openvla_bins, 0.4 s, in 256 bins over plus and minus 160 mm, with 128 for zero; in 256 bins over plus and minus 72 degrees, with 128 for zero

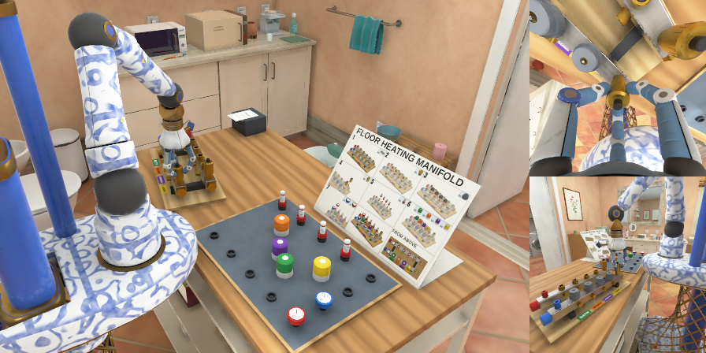R -279 -22 1340, -2 85 53, 58 44 -68, 26, tips 0 -20 146, 18 11 146, -18 11 146. Base. Camera 801, 1 -85 -52

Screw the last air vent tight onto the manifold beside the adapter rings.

128 129 128 126 194 169 21 128 128 128 128 128 128 128 128 128 128 128 128
